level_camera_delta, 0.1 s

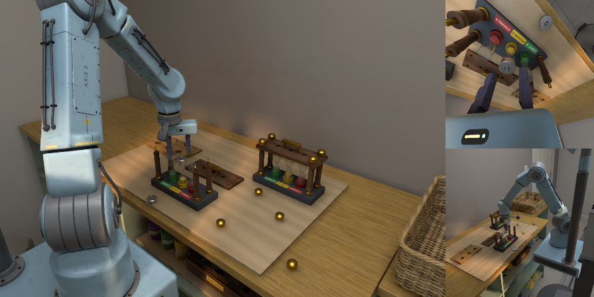R -153 446 872, 0 100 -1, -99 0 -16, 41. Base. Camera 614, 0 45 89, 100 1 0

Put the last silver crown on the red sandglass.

R466490482496500499504 B500500500
